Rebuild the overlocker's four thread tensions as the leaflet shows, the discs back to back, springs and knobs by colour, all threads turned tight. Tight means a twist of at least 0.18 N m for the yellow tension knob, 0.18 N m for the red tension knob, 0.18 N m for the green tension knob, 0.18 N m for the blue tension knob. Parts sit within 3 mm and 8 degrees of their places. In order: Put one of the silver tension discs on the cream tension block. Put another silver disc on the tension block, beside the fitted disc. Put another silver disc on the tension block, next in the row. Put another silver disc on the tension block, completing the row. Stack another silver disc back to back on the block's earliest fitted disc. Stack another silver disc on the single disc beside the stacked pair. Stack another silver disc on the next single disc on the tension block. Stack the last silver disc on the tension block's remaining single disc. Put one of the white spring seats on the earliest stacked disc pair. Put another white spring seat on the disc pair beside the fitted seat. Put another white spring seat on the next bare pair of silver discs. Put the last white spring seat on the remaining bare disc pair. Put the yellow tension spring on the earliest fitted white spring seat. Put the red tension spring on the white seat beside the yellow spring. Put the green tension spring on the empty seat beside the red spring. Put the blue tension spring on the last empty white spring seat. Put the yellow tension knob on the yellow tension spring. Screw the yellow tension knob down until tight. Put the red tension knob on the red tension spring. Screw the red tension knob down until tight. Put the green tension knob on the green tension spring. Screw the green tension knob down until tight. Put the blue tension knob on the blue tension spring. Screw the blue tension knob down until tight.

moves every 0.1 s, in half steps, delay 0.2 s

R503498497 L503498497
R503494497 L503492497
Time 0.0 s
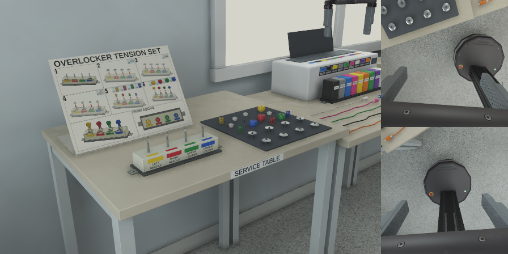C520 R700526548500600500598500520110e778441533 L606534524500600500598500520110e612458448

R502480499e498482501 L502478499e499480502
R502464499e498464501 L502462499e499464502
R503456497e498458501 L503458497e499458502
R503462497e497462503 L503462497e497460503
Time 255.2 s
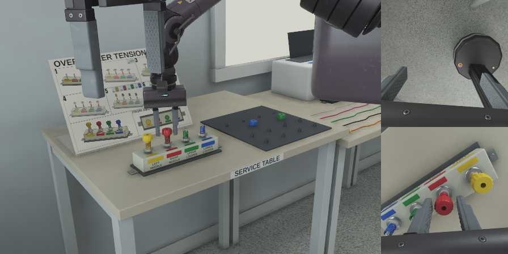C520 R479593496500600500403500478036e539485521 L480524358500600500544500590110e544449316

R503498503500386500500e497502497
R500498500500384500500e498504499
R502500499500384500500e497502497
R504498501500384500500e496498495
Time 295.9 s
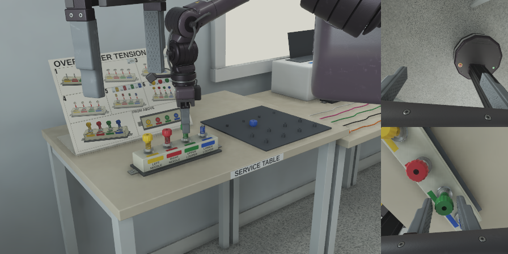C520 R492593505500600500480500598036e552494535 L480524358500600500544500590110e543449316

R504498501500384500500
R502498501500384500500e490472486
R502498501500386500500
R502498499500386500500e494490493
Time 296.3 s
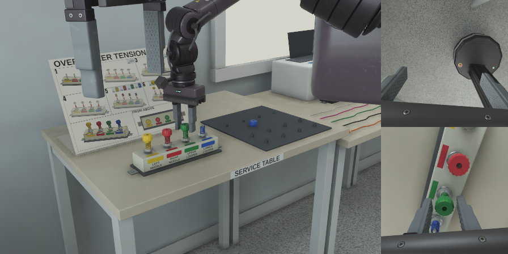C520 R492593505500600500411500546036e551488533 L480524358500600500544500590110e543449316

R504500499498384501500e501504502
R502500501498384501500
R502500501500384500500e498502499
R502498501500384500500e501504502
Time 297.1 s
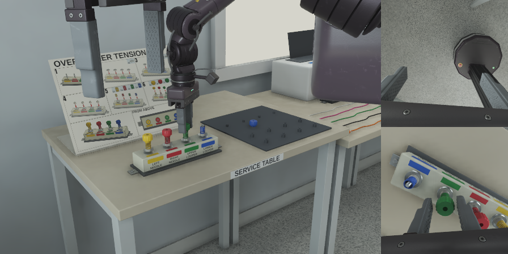C520 R492593505501600500472500404036e550485531 L480524358500600500544500590110e543449316

R502498501501386502500
R502498501500386500500e498502499
R502498501500384500500e501512504
R502500501500384500500
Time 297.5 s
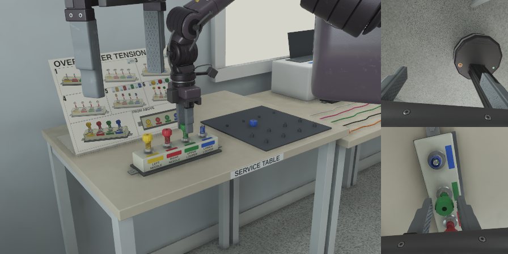C520 R492594505500600500557500418036e549484531 L480524358500600500544500590110e543449316

R504500499500384500500
R502498499500384500500
R502498501498396501500
R502498501498438501500
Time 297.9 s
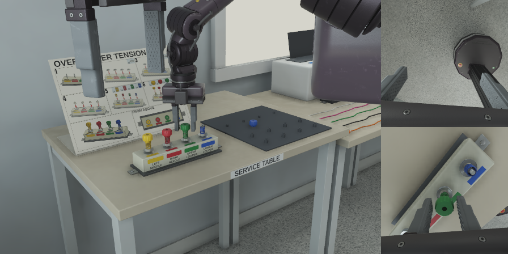C520 R492594505500600500600500492036e549483530 L480524358500600500544500590110e543449316

R502498501500480500500
hold
hold
R504500499500500500464
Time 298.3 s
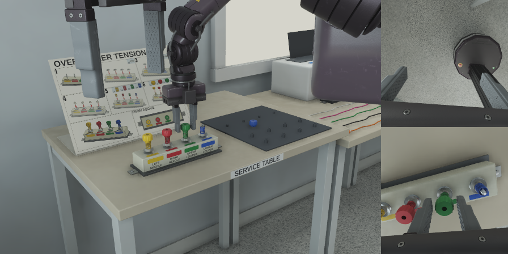C520 R492593505500600500591500541036e548480528 L480524358500600500544500590110e543449316

hold
hold
R502498501
hold
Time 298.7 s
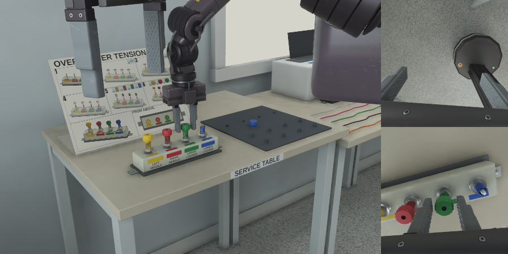C520 R492594505500600500591500541031e548480528 L480524358500600500544500590110e543449316

hold
R502498501500512500500
R502498501500554500500
R502498501500596500500
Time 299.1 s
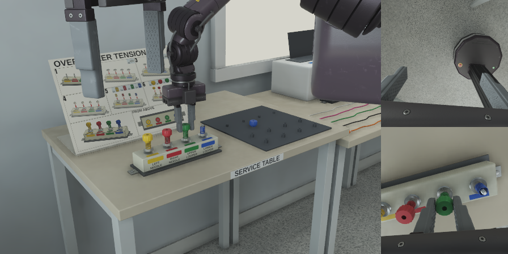C520 R492594505500600500592500540025e548480528 L480524358500600500544500590110e543449316

R502498501500614500500
R502498501500616500500
R502498501500616500500
R504498501500616500500
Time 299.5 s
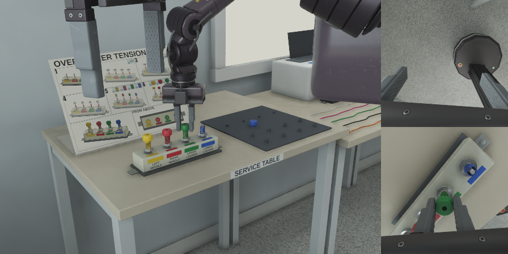C520 R492594505500600500595500470025e550484531 L480524358500600500544500590110e544449316

R504498501500616500500
R504498501500614500500
R504498501500614500500e504520505
R504498501500616500500
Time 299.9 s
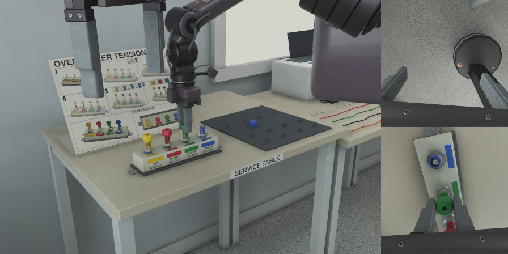C520 R492594505500600500537500407025e552491534 L480524358500600500544500590110e544449316

R504498501500616500500
R504498501500616500500e500520500 Le494498502
R504498501500616500500e495502497 Le494498502
R504498501500616500500
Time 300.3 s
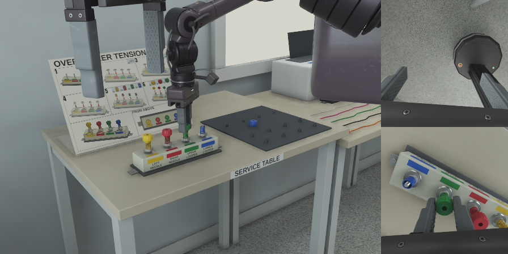C520 R492594505500600500452500413025e553496535 L480524358500600500544500590110e544449316

R504498501500616500500e494498495 Le494498502
R504498501500616500500
R504498499500616500500e494498495 Le494498502
R504498499499616498500
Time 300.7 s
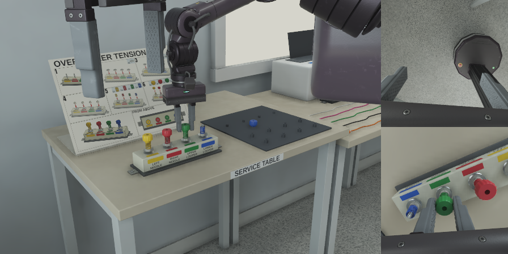C520 R492594505500600500402500482025e553497536 L480524358500600500544500590110e544449316

R504498499499614498500e494500495
R504498499500616500500e494496495 Le494498502
R502498499500616500500e494496493
R502498501500616500500e498502499
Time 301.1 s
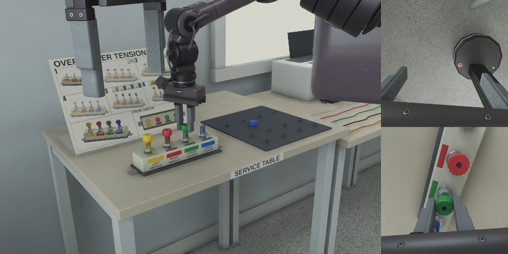C520 R492594505500600500424500565025e553497536 L480524358500600500544500590110e544449316

R502498501500616500500e498502499
R502498501500616500500e498500499
R502500501500616500500
R502500501500604500500e500514500
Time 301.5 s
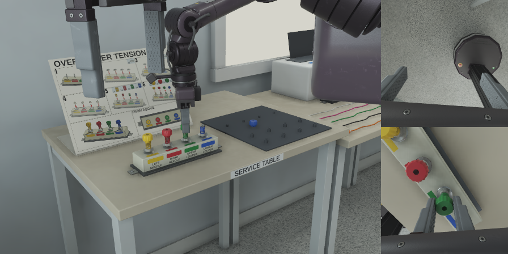C520 R492594505500600500502500600025e553497535 L480524358500600500544500590110e544449316

R502498501500562500500
hold
hold
R502498501500500500511
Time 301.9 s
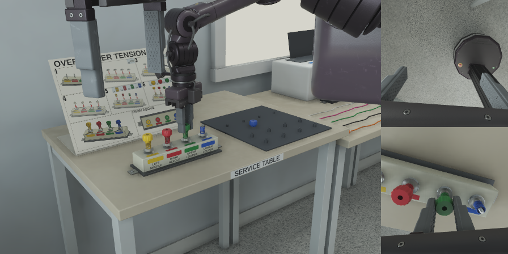C520 R492594505500600500559500581025e553499536 L480524358500600500544500590110e544449317

hold
hold
hold
hold
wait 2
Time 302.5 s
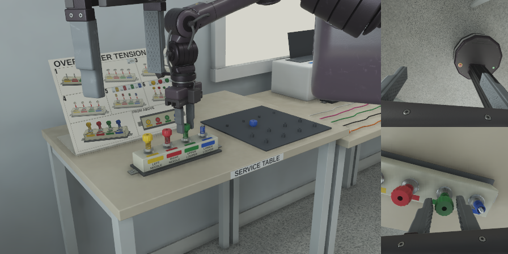C520 R492594505500600500559500581036e553499536 L480524358500600500544500590110e544449317

R502500499500470500500
R502500499500422500500
R504498501500392500500
R504498501498386501500e491474492
R502500499500386500500
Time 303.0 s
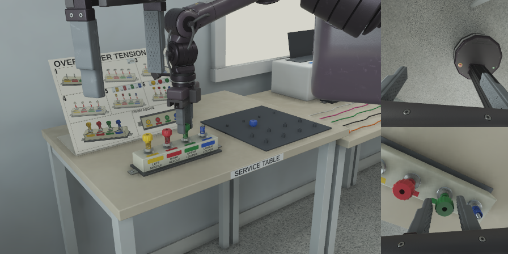C520 R492594505500600500534500594036e553498535 L480524358500600500544500590110e544449317

R502500499500384500500
R504500499500384500500
R502498501500384500500e490472488
R502498501500384500500
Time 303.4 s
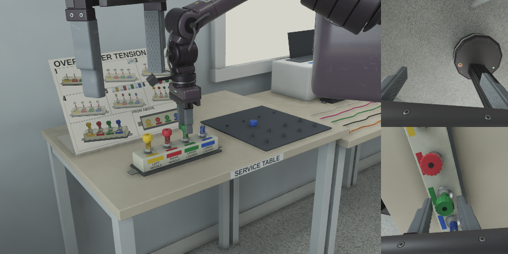C520 R492594505500600500449500586036e552493534 L480524358500600500544500590110e543449316

R502496501500384500500
R502498499498384501500e490474486
R502500499498384501500e493486492
R502498501500384500500e497496497
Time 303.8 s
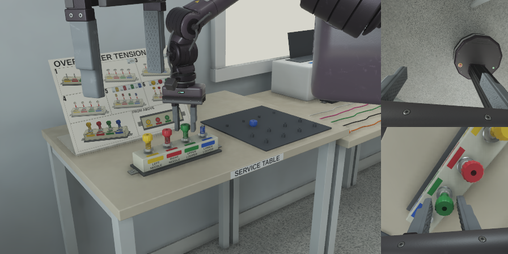C520 R492594505500600500401500515036e550487532 L480524358500600500544500590110e544449317

R504498501500384500500e498502499
R504498501500384500500e498502499
R502500501500384500500
R502500499498384501500e498502499
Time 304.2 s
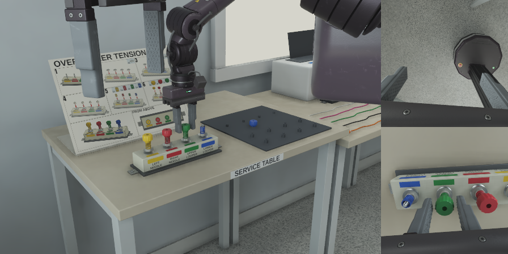C520 R492594505501600500426500433036e550485531 L480524358500600500544500590110e544449317

R502498499498386501500e501510504
R502500501500386500500e501506502
R502500501501384502500e498504499
R502498501500384500500e500498500
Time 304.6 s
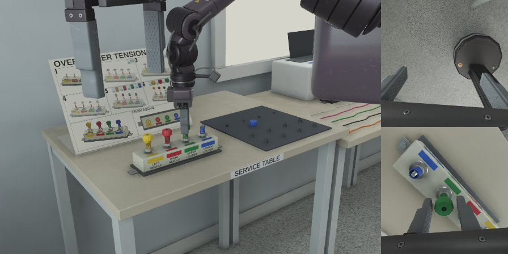C520 R492594505501600500505500400036e550485531 L480524358500600500544500590110e543449316

R504498501500384500500e498502499
R502498499500384500500e498500499
R502500499498384501500e497498497
R502500501498384501500
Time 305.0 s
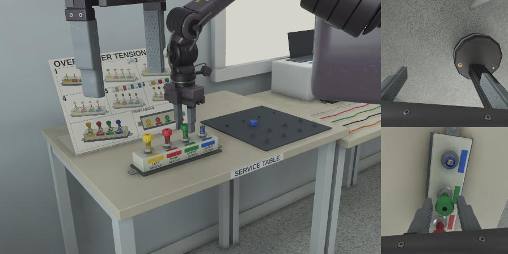C520 R492594505500600501580500441036e550485531 L480524358500600500544500590110e544449316

R504498501500384500500
R502496501500416500500
R502498499500464500500
R502500501500492500500
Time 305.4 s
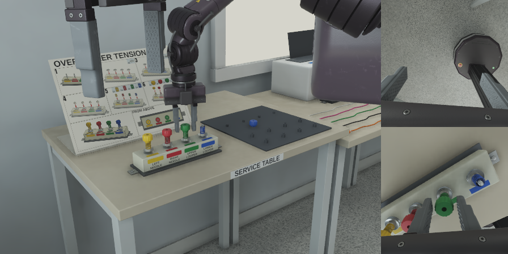C520 R492594505500600500597500525036e549482530 L480524358500600500544500590110e544449317

hold
R502500501500500500464
hold
hold
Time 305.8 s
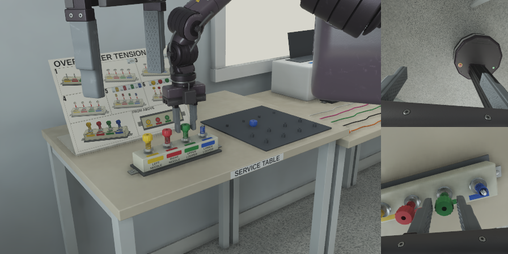C520 R492594505500600500591500541036e548481529 L480524358500600500544500590110e544449317

hold
hold
R504498501500532500500
R504498501500580500500
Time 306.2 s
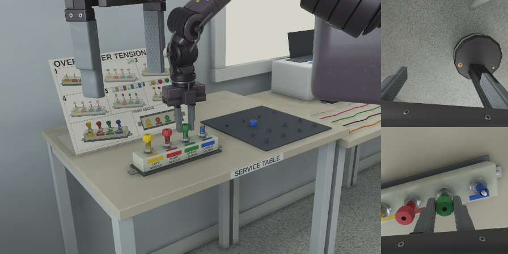C520 R492594505500600500591500541025e548481529 L480524358500600500544500590110e544449317

R504498501500608500500
R504498501500614500500
R502498501500614500500
R502498501500616500500
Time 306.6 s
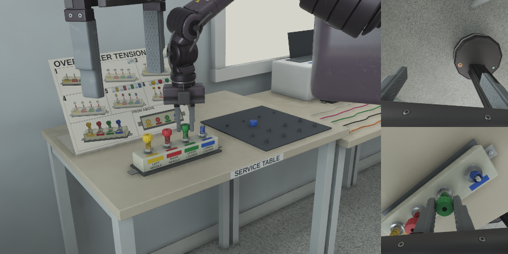C520 R492594505500600500600500491025e550485531 L480524358500600500544500590110e544449316

R502498501500616500500
R502498501500616500500
R502498501500616500500e504522505
R502498501500616500500
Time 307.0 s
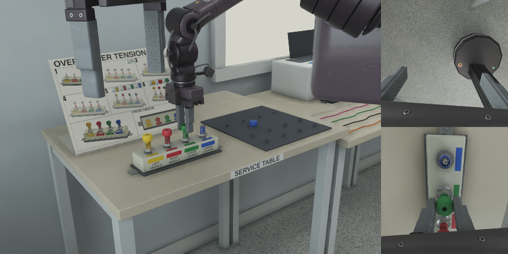C520 R492594505500600500557500418025e552492534 L480524358500600500544500590110e544449316

R502498501500616500500
R502498501500616500500e500518500 Le492498502
R502498501500614500500e495500497 Le490498503
R502498501500616500500
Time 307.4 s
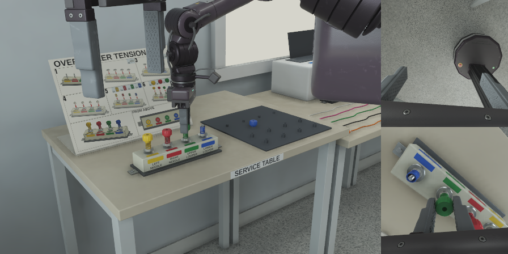C520 R492594505500600500471500404025e553497535 L480524358500600500544500590110e544449316

R502498501500616500500e495498497 Le494500500
R502498501500616500500
R502498501500616500500e494496495 Le496498501
R504498501500616500500
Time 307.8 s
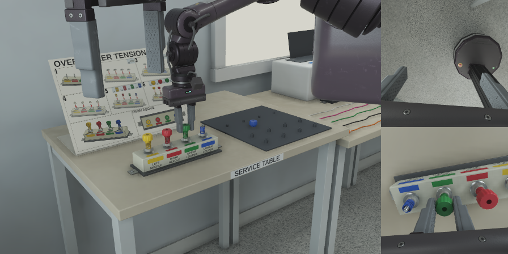C520 R492594505500600500408500461025e553497535 L480524358500600500544500590110e543449316

R504498501500616500500e494496495 Le496498501
R504498501500614500500
R504498501500614500500e495498497 Le496498501
R504498501500616500500e495496497 Le496498501
